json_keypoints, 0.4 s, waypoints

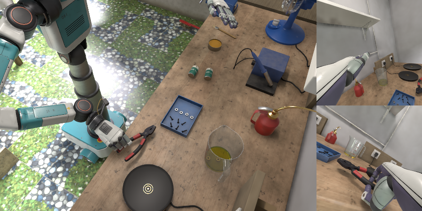R 496 -281 18, 52 7 -85, 84 -23 49, 0, tips 21 38 103, 19 61 105, 7 32 69, -8 29 64, -17 31 56. L 600 161 311, 7 -65 -76, -78 44 -44, 26, tips 55 -104 74, 26 -140 93, 4 -150 97, -18 -141 93, -39 -121 80. Camera 805 -608 905, -27 51 -82, 88 48 1
{"right": {"points": [433.7, -290.0, 120.3, 487.9, -279.1, 13.4, 504.6, -283.7, 23.2], "thumb": [20.7, 37.7, 102.9], "index": [18.8, 61.0, 105.3], "middle": [6.9, 32.3, 69.4], "ring": [-7.5, 29.0, 63.8], "little": [-17.0, 31.1, 56.2]}, "left": {"points": [592.1, 239.0, 402.5, 582.2, 171.5, 301.1, 618.3, 151.4, 321.4], "thumb": [55.4, -103.8, 74.3], "index": [26.5, -139.9, 92.7], "middle": [4.2, -149.7, 96.8], "ring": [-17.9, -141.4, 92.6], "little": [-39.4, -120.9, 80.4]}}

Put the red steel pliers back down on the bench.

{"right": {"points": [451.1, -297.1, 116.1, 483.7, -276.4, 2.0, 502.1, -281.5, 8.2], "thumb": [21.8, 53.6, 93.0], "index": [21.8, 45.0, 93.4], "middle": [6.9, 33.0, 69.3], "ring": [-7.7, 29.2, 62.8], "little": [-15.9, 31.0, 56.5]}, "left": {"points": [590.6, 240.3, 402.6, 580.7, 172.8, 301.2, 616.8, 152.7, 321.6], "thumb": [56.0, -103.0, 75.0], "index": [26.2, -139.6, 93.0], "middle": [4.2, -150.4, 96.1], "ring": [-17.9, -141.3, 92.7], "little": [-39.5, -120.0, 81.1]}}
